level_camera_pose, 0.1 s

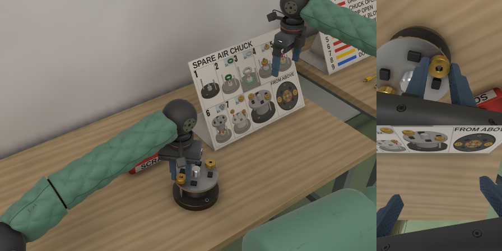R 304 741 1201, 0 100 0, 67 0 75, 110. L -25 883 854, 0 100 0, -98 0 18, 29. Camera 986, 0 64 77, 100 1 0
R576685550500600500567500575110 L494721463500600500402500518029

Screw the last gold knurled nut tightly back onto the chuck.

L494721464500600500406500534019
